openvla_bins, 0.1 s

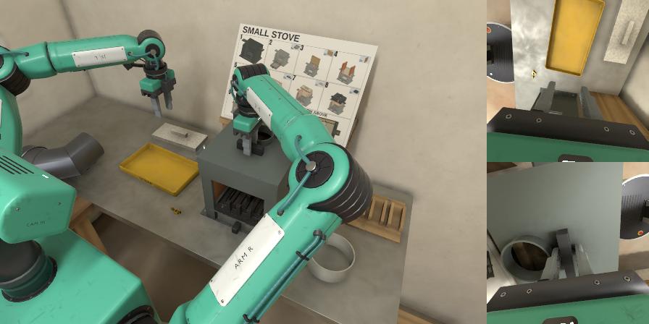R 19 -42 860, 0 74 67, -46 60 -66, 26. L -260 -172 986, 0 75 67, 45 -59 66, 44. Camera 1581, -1 -74 -67

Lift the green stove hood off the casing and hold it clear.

128 128 128 128 128 128 60 128 128 128 128 128 128 102
